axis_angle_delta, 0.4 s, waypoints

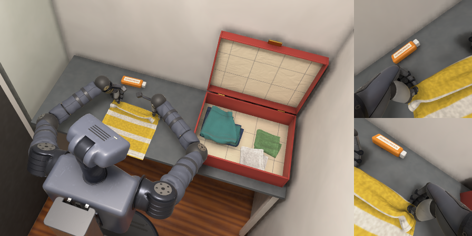R 614 -8 18, -22 12 -97, 98 1 -22, 2, tips 17 41 123, 23 58 125, 4 58 125, -13 52 122, -28 54 109. L 621 203 18, -20 -12 -97, -98 -1 21, 0, tips 18 -43 122, 21 -60 125, 4 -57 123, -12 -55 122, -28 -57 109. Base. Camera -316 -332 1484, 54 12 -83, 31 -95 7

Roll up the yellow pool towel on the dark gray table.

right position: 0.9 0.0 1.3; rotation: 0.04 -0.81 -0.59 2.4; gripper: 0.0; thumb: 0.2 2.5 -1.2; index: -0.2 -1.7 -0.7; middle: 0.0 -0.9 -0.4; ring: 0.0 0.0 0.0; little: 0.1 0.0 0.0
left position: 0.7 0.0 0.9; rotation: 0.15 -0.77 -0.62 1.9; gripper: 0.0; thumb: 0.1 -2.4 -1.2; index: -0.1 1.7 -0.7; middle: 0.0 0.5 -0.2; ring: 0.0 0.0 0.0; little: 0.0 0.1 0.0
base: 0.0 0.0 0.0
